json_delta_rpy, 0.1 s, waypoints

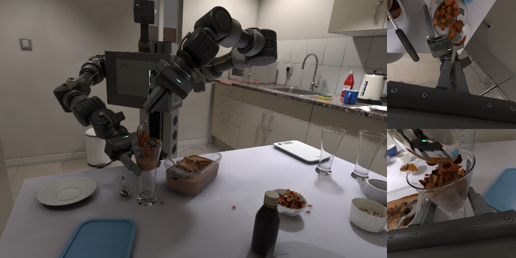R 604 339 112, 28 88 -38, 95 -30 0, 60. L 553 318 267, 24 -57 -78, 73 -42 54, 7. Camera 1111 634 404, -91 -30 -29, -33 94 6

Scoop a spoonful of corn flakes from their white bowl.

{"right": {"position": {"x": -0.1, "y": 0.1, "z": 0.2}, "grip": 0.46}, "left": {"position": {"x": 4.1, "y": -0.6, "z": 2.6}, "rotation": {"roll": -7.4, "pitch": 2.6, "yaw": 8.1}, "grip": 0.00}}
